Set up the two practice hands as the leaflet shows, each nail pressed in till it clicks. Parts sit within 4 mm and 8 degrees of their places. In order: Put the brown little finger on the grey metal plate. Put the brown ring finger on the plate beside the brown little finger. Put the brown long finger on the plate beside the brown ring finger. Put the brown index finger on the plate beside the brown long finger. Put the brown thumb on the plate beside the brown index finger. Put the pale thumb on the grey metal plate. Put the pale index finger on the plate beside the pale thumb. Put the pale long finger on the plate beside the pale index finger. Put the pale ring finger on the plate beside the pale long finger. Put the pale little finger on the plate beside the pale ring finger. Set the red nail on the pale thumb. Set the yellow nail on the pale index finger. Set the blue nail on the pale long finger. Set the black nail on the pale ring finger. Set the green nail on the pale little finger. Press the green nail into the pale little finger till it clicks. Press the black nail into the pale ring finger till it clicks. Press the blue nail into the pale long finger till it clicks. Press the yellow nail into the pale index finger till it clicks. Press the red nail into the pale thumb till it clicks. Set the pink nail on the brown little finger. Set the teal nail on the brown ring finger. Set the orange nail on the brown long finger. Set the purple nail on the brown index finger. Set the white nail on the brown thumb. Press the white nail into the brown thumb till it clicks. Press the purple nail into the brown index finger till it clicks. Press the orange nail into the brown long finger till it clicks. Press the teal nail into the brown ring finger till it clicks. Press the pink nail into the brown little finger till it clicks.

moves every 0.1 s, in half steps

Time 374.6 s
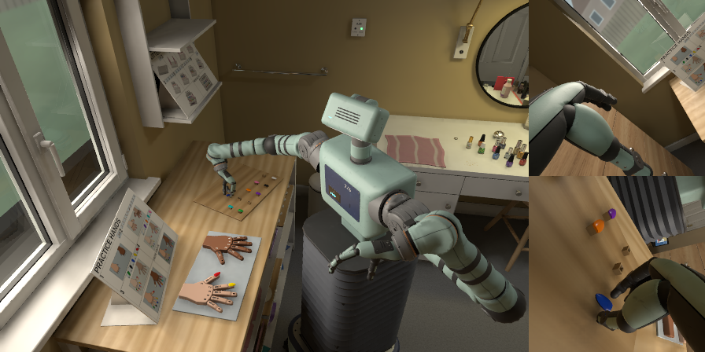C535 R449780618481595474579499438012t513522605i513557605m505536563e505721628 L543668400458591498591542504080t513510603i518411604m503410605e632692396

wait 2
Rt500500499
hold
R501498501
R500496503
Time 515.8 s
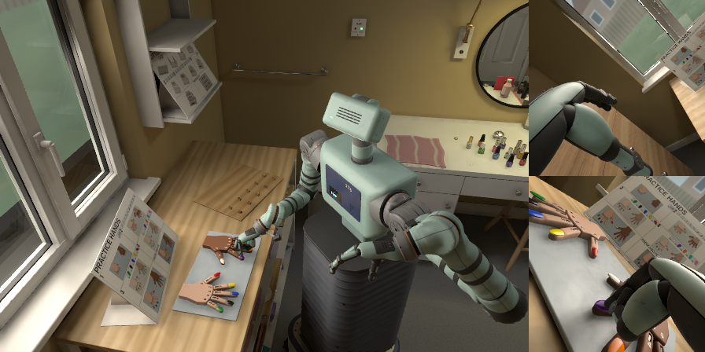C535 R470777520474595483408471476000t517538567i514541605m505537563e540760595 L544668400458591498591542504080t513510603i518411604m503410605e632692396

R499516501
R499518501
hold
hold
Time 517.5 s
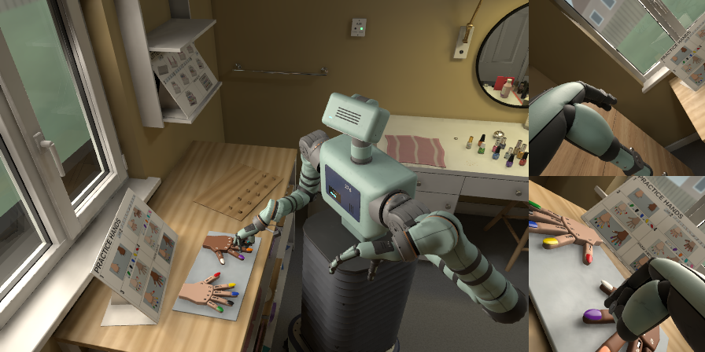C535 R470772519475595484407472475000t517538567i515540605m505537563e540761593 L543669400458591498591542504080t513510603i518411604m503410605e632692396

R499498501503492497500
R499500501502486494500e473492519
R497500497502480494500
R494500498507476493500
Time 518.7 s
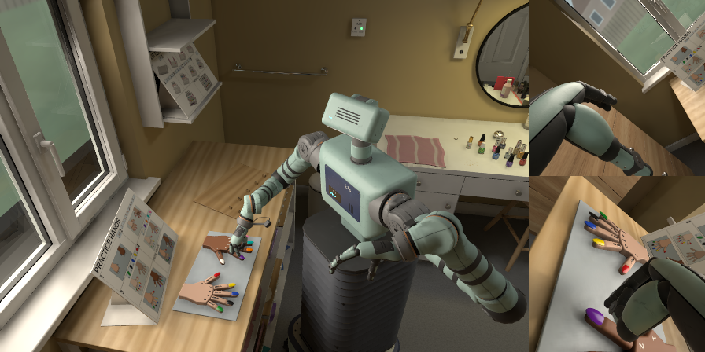C535 R467775516498600496436495424000t517538567i515540605m505537563e511750603 L543668400458591498591542504080t513510603i518411604m503410605e632692396

R497498497508478497500
R499500499505484497500
R500498500503490497500
hold
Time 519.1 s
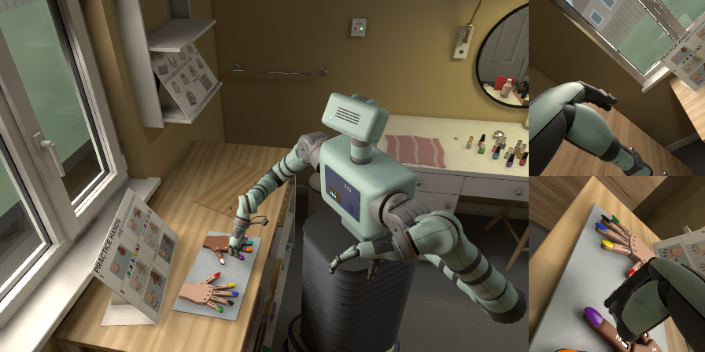C535 R467775516500600499444500417000t517538567i515540605m505537563e506746603 L543668400458591498591542504080t513510603i518411604m503410605e632692396

hold
R501498501500500500500
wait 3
R501502501
R501508501
R501508501
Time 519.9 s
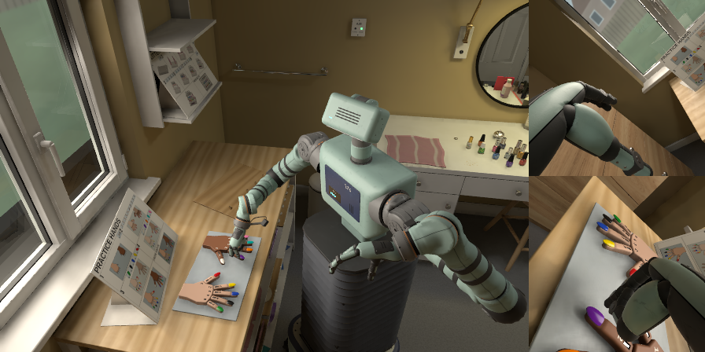C535 R467776516500600500444500417000t517538567i515540605m505537563e506747603 L543668400458591498591542504080t513510603i518411604m503410605e632692396

R501508501501498501500
R501508501
R501508501
R502508504
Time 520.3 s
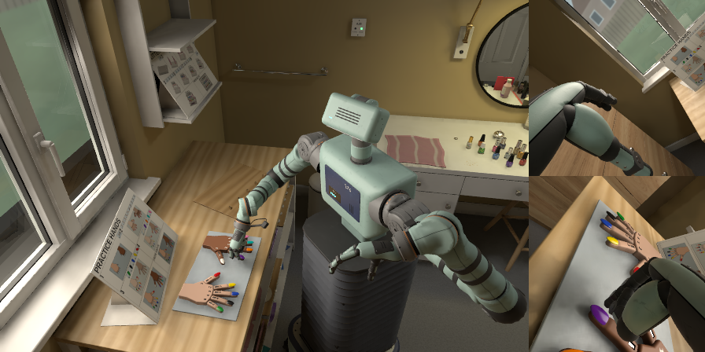C535 R467778516500600500445500416000t517538567i515540605m505537563e507747602 L543668400458591498591542504080t513510603i518411604m503410605e632692396

R502508504
R503504505
R505500507
hold
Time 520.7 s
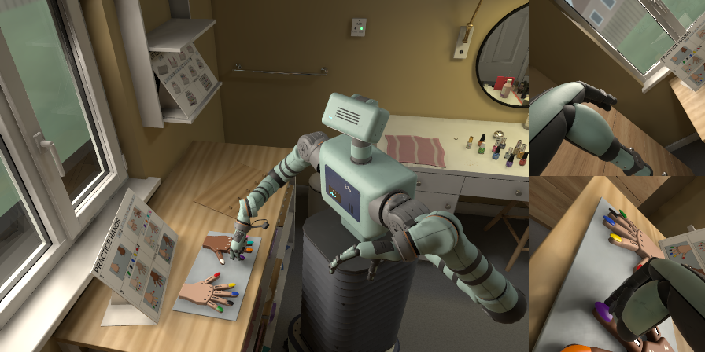C535 R468780517500600500445500416000t517538567i515540605m505537563e508747603 L543668400458591498591542504080t513510603i518411604m503410605e632692396

hold
hold
hold
hold
hold
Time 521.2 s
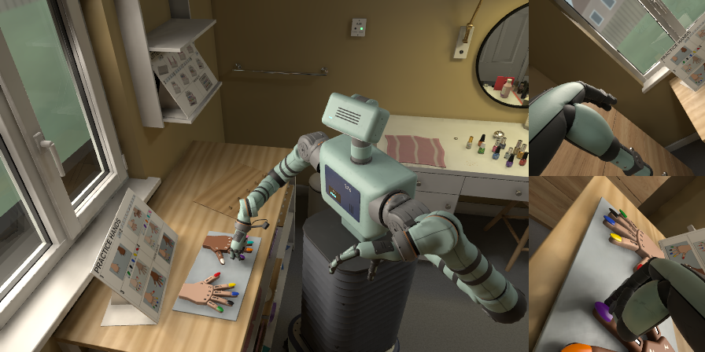C535 R468780517500600500445500416000t517538567i515540605m505537563e508747603 L543669400458591498591542504080t513510603i518411604m503410605e632692396

R501488501
R501478501
R503468505
R508464512
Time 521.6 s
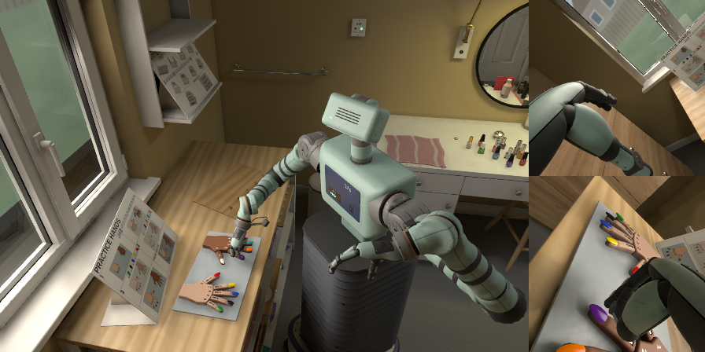C535 R468776517500600500445500416000t517538567i515540605m505537563e506746604 L543669400458591498591542504080t513510603i518411604m503410605e632692396

R511470515
R511480515
R505488510
R502494504
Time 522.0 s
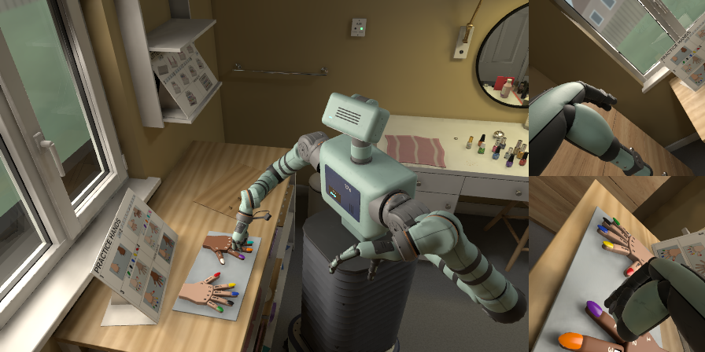C535 R470772519500600500445500416000t517538567i515540605m505537563e506744607 L543668400458591498591542504080t513510603i518411604m503410605e632692396

hold
hold
R505498507496500502500
R509498514492502503500
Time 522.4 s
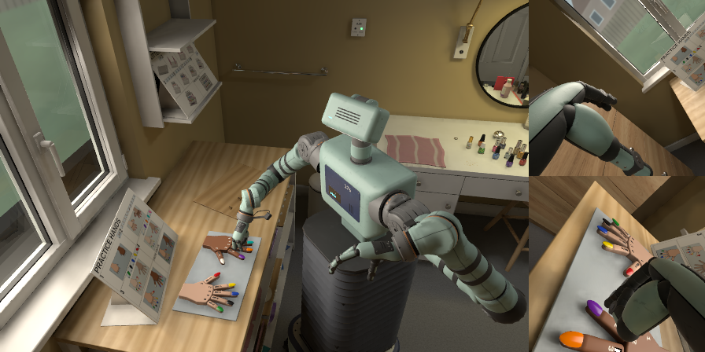C535 R470771520499600498445498417000t517538567i515540605m505537563e507744608 L543669400458591498591542504080t513510603i518411604m503410605e632692396

R514498520486502504500
R517498526480502504500
R522500530476502506500
R523504531474502509500
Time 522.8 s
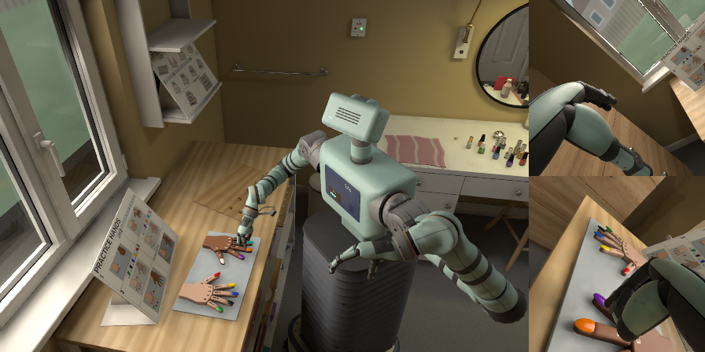C535 R474772525495598483444483419000t517538567i515540605m505537563e518744616 L543668400458591498591542504080t513510603i518411604m503410605e632692396

R520508529476502509500
R516512525481502507500
R511518515488502505500
R505522507
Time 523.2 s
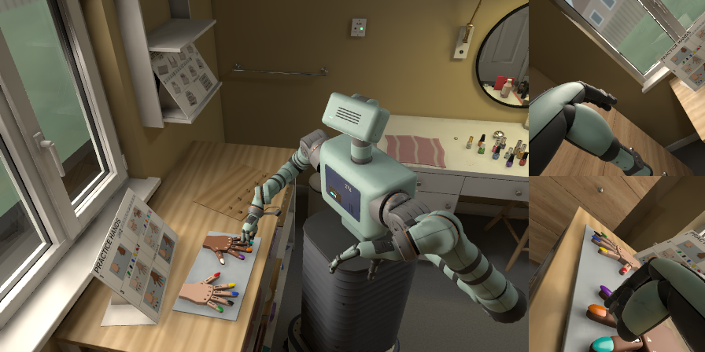C535 R477775529490595471444471423000t517538567i515540605m505537563e531742622 L543668400458591498591542504080t513510603i518411604m503410605e632692396

R501518501
R501510501
R500506503
R500506503
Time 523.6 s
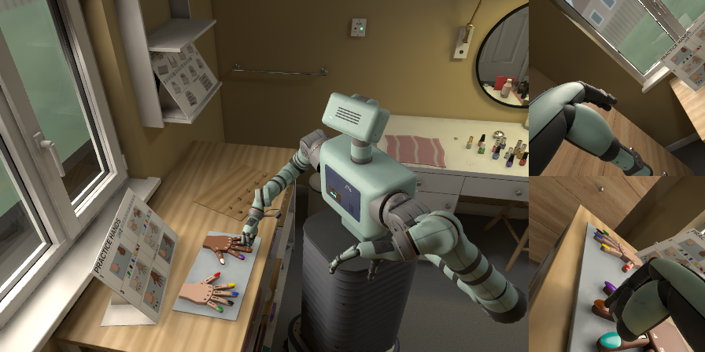C535 R477777529490595471444471423000t517538567i515540605m505537563e532743622 L543668400458591498591542504080t513510603i518411604m503410605e632692396

R500510503
R500512503
R500516503
R499518501
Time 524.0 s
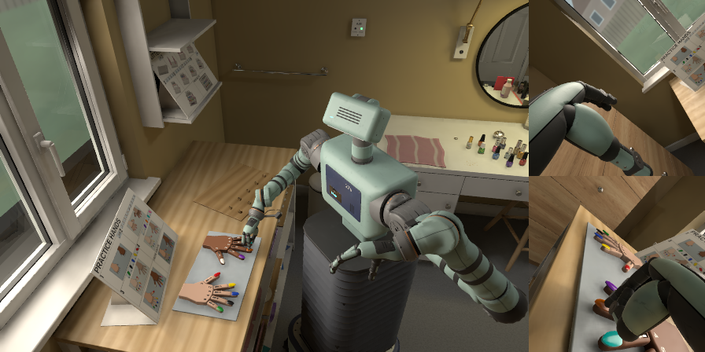C535 R477778529489595470444470423000t517538567i515541605m505537563e533743622 L544668400458591498591542504080t513510603i518411604m503410605e632692396

hold
R499518501
Ri500498499
hold
R499514501
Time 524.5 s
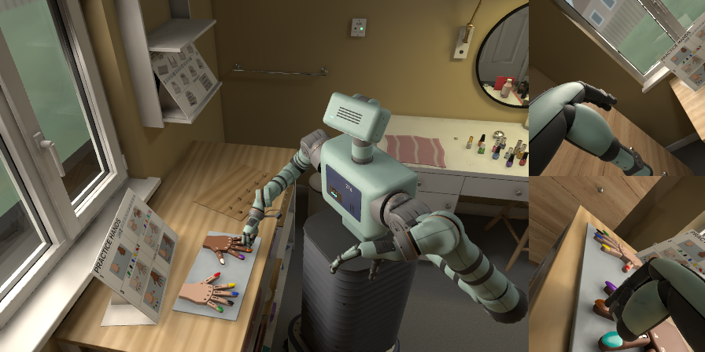C535 R477778529489595470444470423000t517538567i514541605m505537563e533743622 L544669400458591498591542504080t513510603i518411604m503410605e632692396

R499494501
R499474501i500496499
R499466501
R501474501i500500501
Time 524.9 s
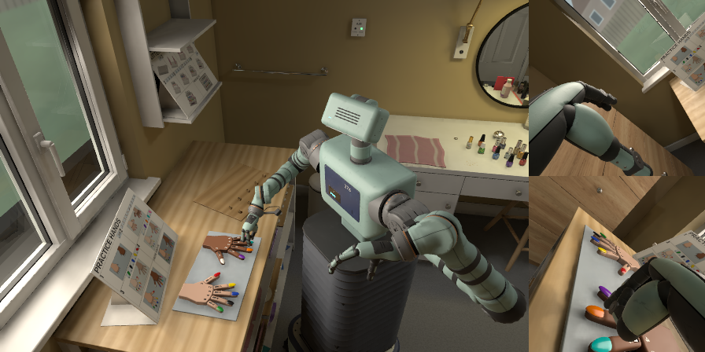C535 R477773529490595471444471422000t517538567i515539604m505537563e531742623 L543669400458591498591542504080t513510603i518411604m503410605e632692396

R501486501
R501492501
hold
hold
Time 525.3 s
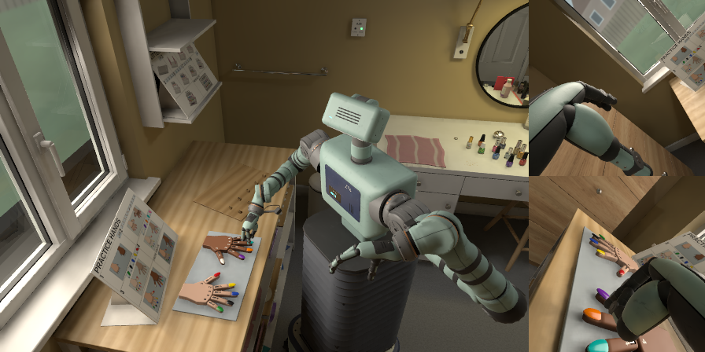C535 R477772529490595471444471422000t517537567i515539604m505537563e530741623 L543668400458591498591542504080t513510603i518411604m503410605e632692396

R500500503503496497500
R502500504507492498500
R502500504513488498500
R503504505515486495500
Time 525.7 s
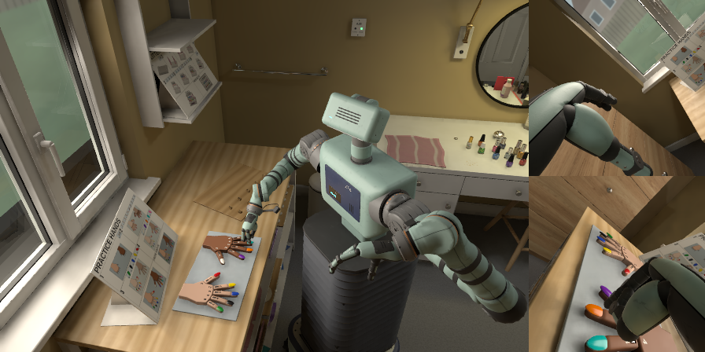C535 R477773530494597478449478417000t517537567i515539604m505537563e526739624 L543668400458591498591542504080t513510603i518411604m503410605e632692396

R503506505519482493500
R502504507524478494500
R503504508522480496500e450478496
R503502508518484497500
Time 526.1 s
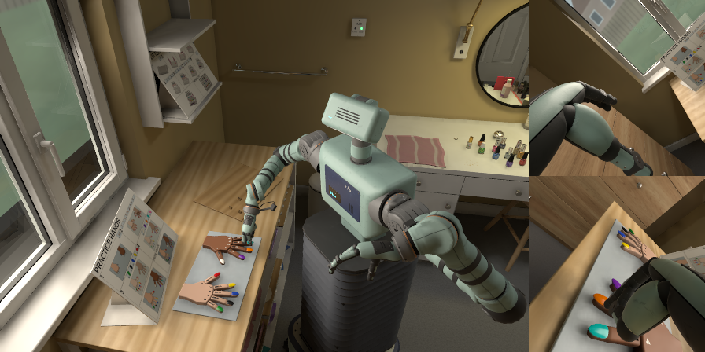C535 R478775532500600493461494408000t517537567i515539604m505537563e514733624 L543669400458591498591542504080t513510603i518411604m503410605e632692396

R503500505514488499500
R503500503510492498500
R503498503504496498500
hold
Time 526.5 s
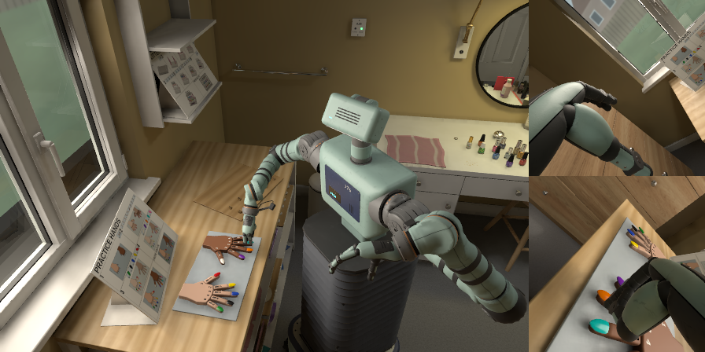C535 R478775532501600500466500406000t517537567i515539604m505537563e510731623 L543668400458591498591542504080t513510603i518411604m503410605e632692396

R501498501
hold
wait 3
R501498499
hold
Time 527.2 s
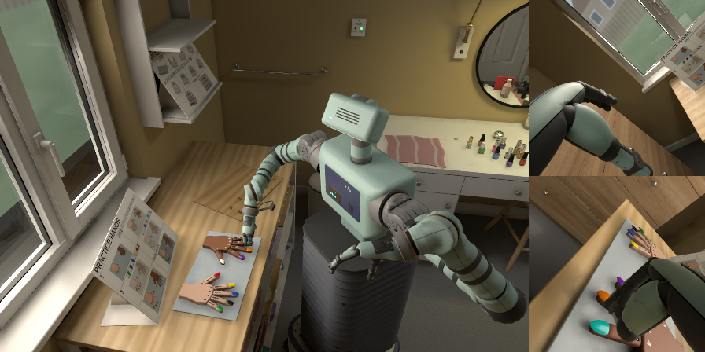C535 R478775532501600500466500406000t517537567i515539604m505537563e509732623 L543668400458591498591542504080t513510603i518411604m503410605e632692396

hold
hold
R501502501
R503506503501498501500
R502508504
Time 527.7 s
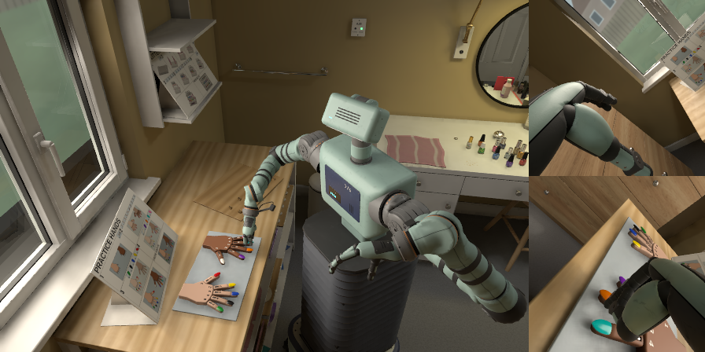C535 R478777532500600500467500406000t517537567i515539604m505537563e510732623 L543668400458591498591542504080t513510603i518411604m503410605e632692396

R500508503
R501510501
R501508501
R501506499
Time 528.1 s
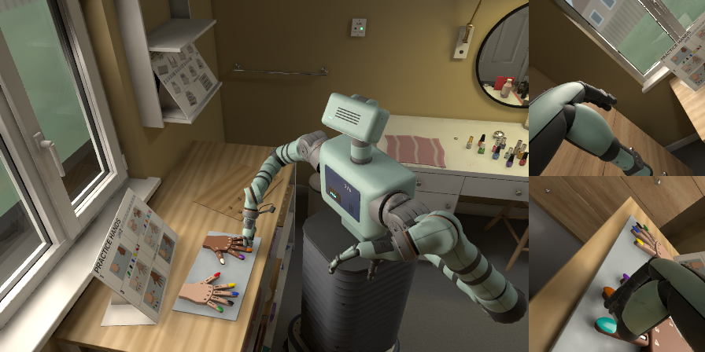C535 R478779532500600500467500406000t517537567i515539604m505537563e510733623 L543669400458591498591542504080t513510603i518411604m503410605e632692396

R500504497
R498500496
R498498493
hold
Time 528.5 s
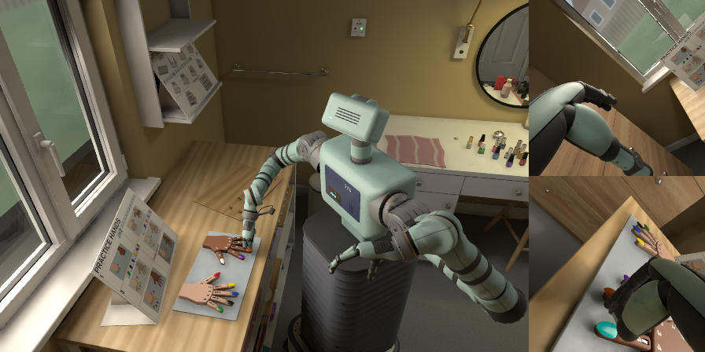C535 R478780531500600500467500406000t517537567i515539604m505537563e510734621 L543669400458591498591542504080t513510603i518411604m503410605e632692396

hold
hold
hold
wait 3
R503486503
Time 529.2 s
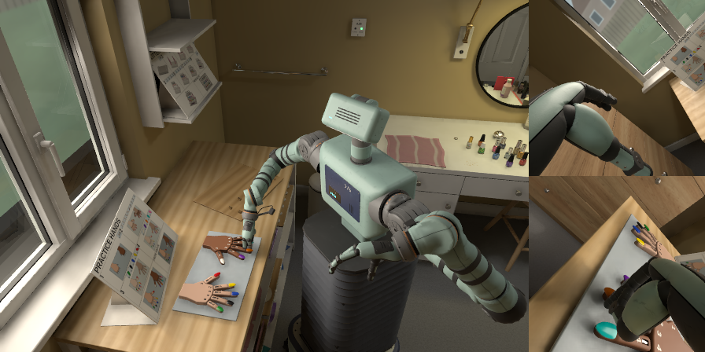C535 R478780531500600500467500406000t517537567i515539604m505537563e510734621 L543669400458591498591542504080t513510603i518411604m503410605e632692396

R501476501
R497470495
R495466488
R495470485
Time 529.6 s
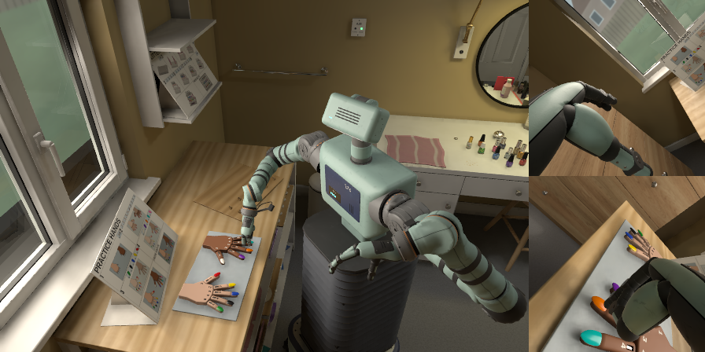C535 R477773529500600500467500406000t517537567i515539604m505537563e506732621 L543669400458591498591542504080t513510603i518411604m503410605e632692396

R495478485
R498488490
hold
hold
hold
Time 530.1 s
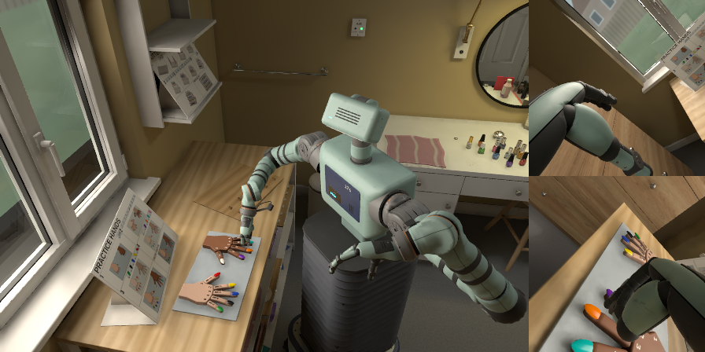C535 R476771527500600500467500406000t517537567i515539604m505537563e504732619 L543668400458591498591542504080t513510603i518411604m503410605e632692396

R504504511
R507512519
R510516522499500501500
R510514522e529504515
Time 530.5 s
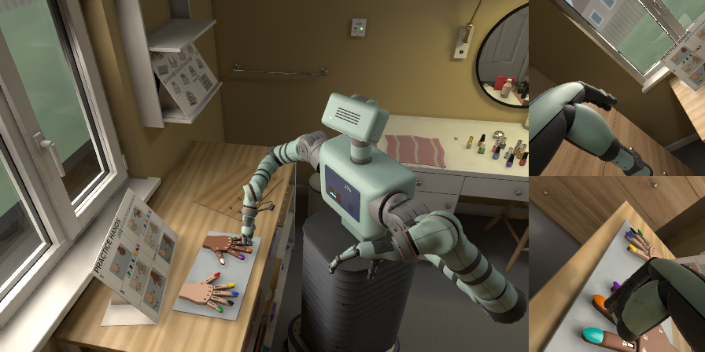C535 R478774530500600500467500406000t517537567i515539604m505537563e507732622 L543668400458591498591542504080t513510603i518411604m503410605e632692396

R507508514
hold
hold
hold
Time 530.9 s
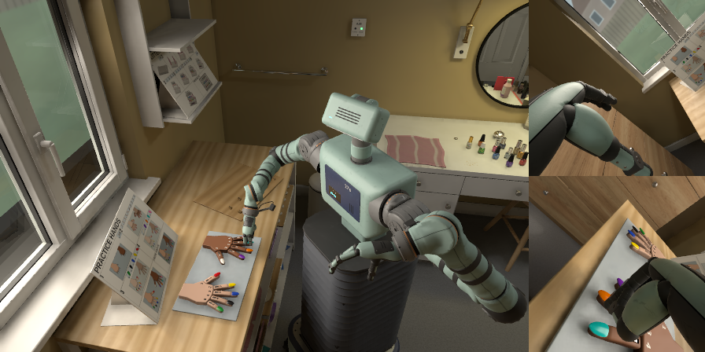C535 R478775531500600500467500406000t517537567i515539604m505537563e510732622 L543669400458591498591542504080t513510603i518411604m503410605e632692396

R501502501
R501506501
R500508503500502500500
R500510503
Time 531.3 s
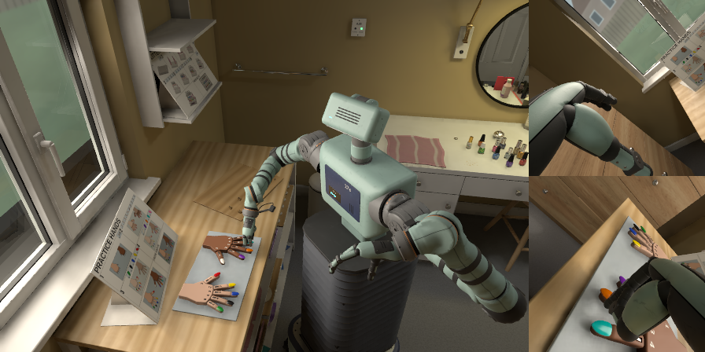C535 R478777532500600500466500406000t517537567i515539604m505537563e510733622 L543668400458591498591542504080t513510603i518411604m503410605e632692396

R501510501
R503508500
R501506499
R498504496
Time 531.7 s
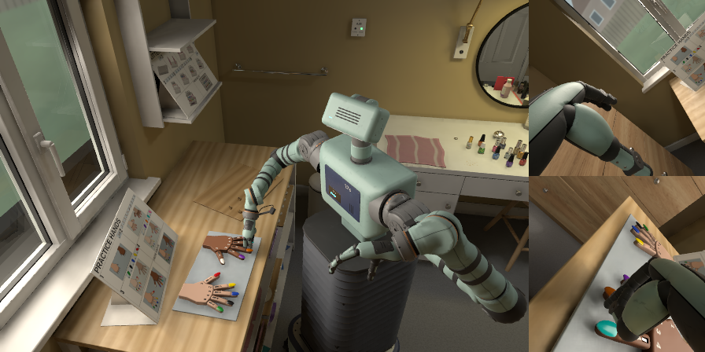C535 R478780531500600500466500406000t517537567i515539604m505537563e511734622 L543669400458591498591542504080t513510603i518411604m503410605e632692396

R497502495
R500498494
R500496497
hold
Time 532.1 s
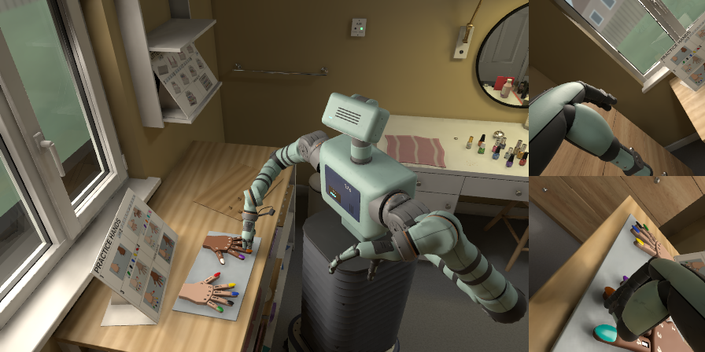C535 R477780530500600500466500406000t517537567i515539604m505537563e510735620 L543668400458591498591542504080t513510603i518411604m503410605e632692396

hold
hold
hold
hold
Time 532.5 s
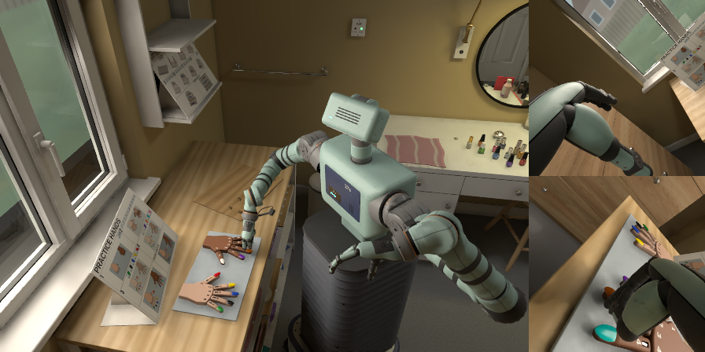C535 R477780530500600500466500406000t517537567i515539604m505537563e510735620 L543668400458591498591542504080t513510603i518411604m503410605e632692396

R503488503
R503476503
R501468496
R496466489
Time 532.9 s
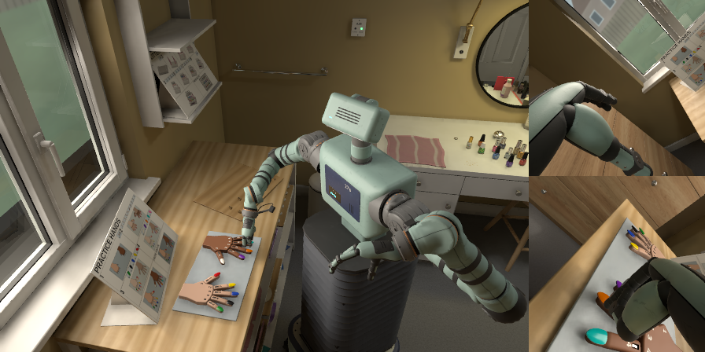C535 R477775529500600500466500406000t517537567i515539604m505537563e509734621 L543668400458591498591542504080t513510603i518411604m503410605e632692396

R495470485
R496478486
R498488493
hold
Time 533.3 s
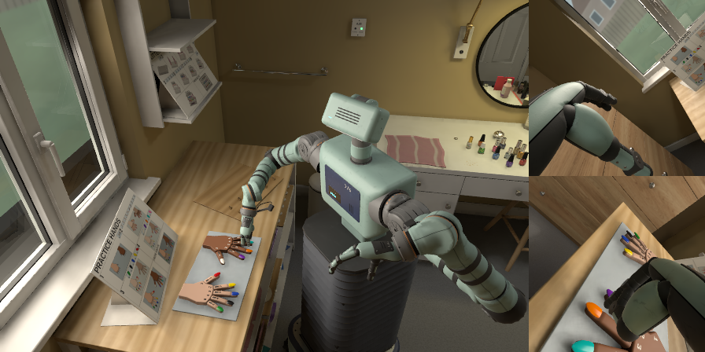C535 R476772527500600500466500406000t517537567i515539604m505537563e505733619 L543669400458591498591542504080t513510603i518411604m503410605e632692396

hold
R502496507497498500500
R501498511494498500500
R501500517489498501500
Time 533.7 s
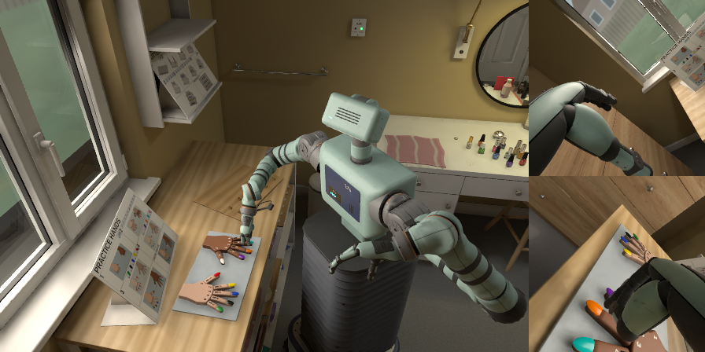C535 R476772528500600497467497406000t517537567i515539604m505537563e506732620 L543669400458591498591542504080t513510603i518411604m503410605e632692396

R503498521484496500500
R503498527482494500500
R502500534480494501500
R502502534479494500500e540480533
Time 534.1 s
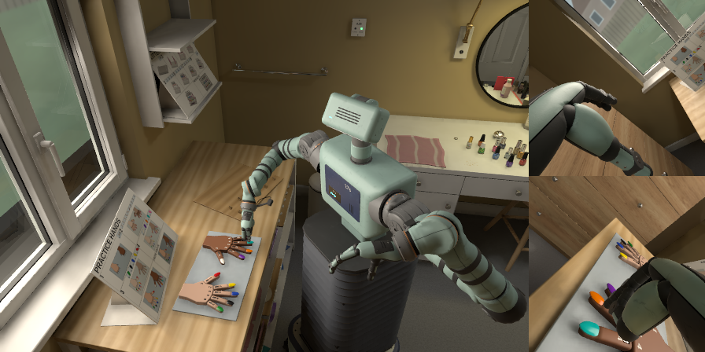C535 R477772534500598482471483406000t517537567i515539604m505537563e513728628 L543668400458591498591542504080t513510603i518411604m503410605e632692396

R501504533479494500500e536482529
R500508527482496500500e527484521
R501512520486498501500e521492513
R501516511492498501500
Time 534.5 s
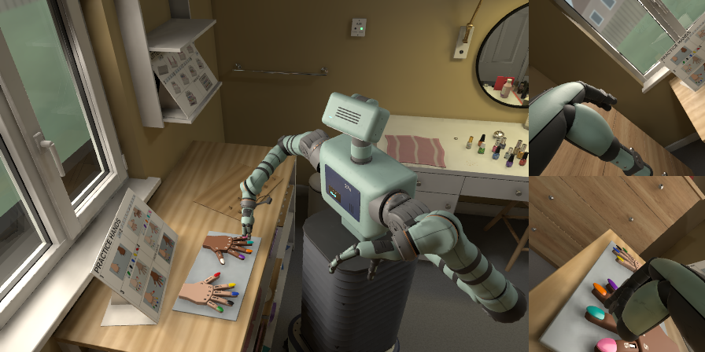C535 R477774538501595470474471408000t517537567i515539604m505537563e519725632 L543669400458591498591542504080t513510603i518411604m503410605e632692396

R502518504
R501512501
R501508501
R501506501
